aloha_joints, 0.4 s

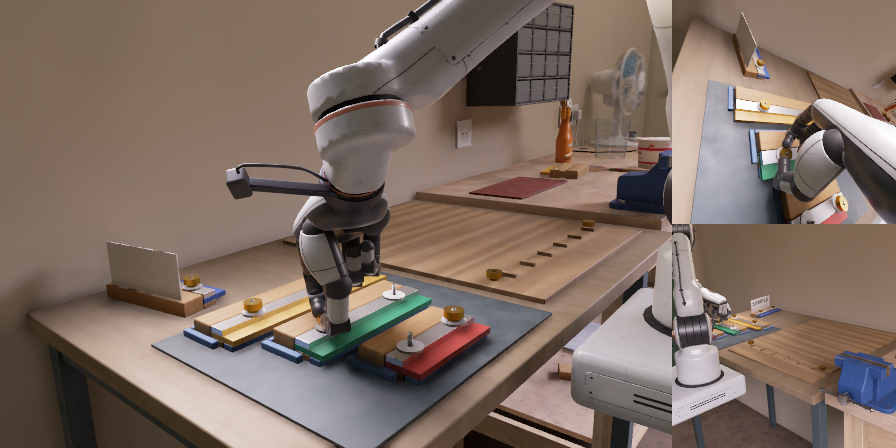R joints -66 18 105 -64 84 95, 411 406 34, -1 -1 -100, 81 -59 0, 6, tips 21 47 154, 26 84 156, 9 64 89, -15 60 79, -31 59 73. Torso joints 435. Camera -38 858 317, 67 -71 -24, -73 -68 -4
[-1.147, 0.316, 1.830, -1.113, 1.468, 1.665, 0.04, 0.021, 0.047, 0.154, 0.026, 0.084, 0.156, 0.009, 0.064, 0.089, -0.015, 0.060, 0.079, -0.031, 0.059, 0.073, 0.435]

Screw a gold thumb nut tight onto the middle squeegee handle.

[-1.148, 0.333, 1.809, -1.108, 1.519, 1.689, 0.00, 0.029, 0.068, 0.144, 0.029, 0.064, 0.145, 0.009, 0.064, 0.089, -0.015, 0.061, 0.079, -0.031, 0.059, 0.073, 0.435]
